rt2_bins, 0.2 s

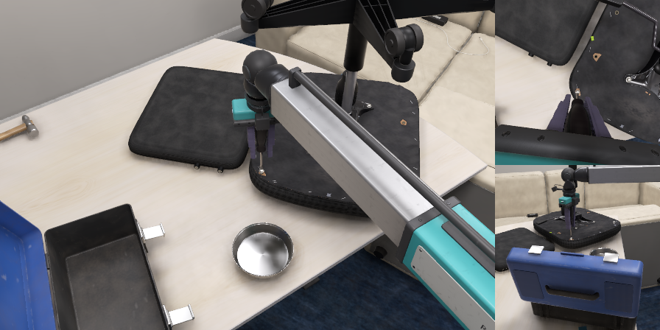R 931 -39 151, 0 0 -100, -46 -89 0, 32. Camera 239 413 1070, 56 -33 -76, -54 -84 -3

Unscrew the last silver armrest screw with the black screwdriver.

0 128 128 131 128 128 153 255
